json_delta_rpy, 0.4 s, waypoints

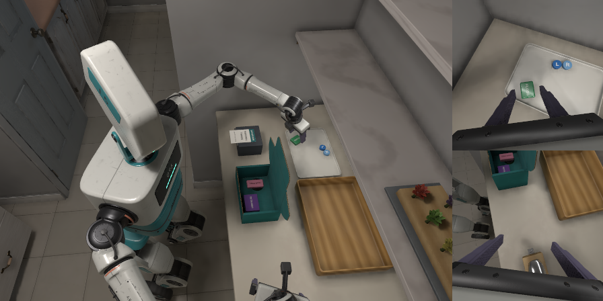R 544 -227 142, 3 36 -93, 100 -7 0, 128. L 563 477 58, 24 27 -93, 75 -66 0, 64. Base. Camera 427 -440 1089, -13 58 -80, 97 23 1

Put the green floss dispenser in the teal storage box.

{"right": {"position": {"x": 0.0, "y": 0.1, "z": 0.2}}, "left": {"position": {"x": 2.8, "y": 4.5, "z": -33.6}, "rotation": {"roll": 0.0, "pitch": 0.0, "yaw": -1.0}}}
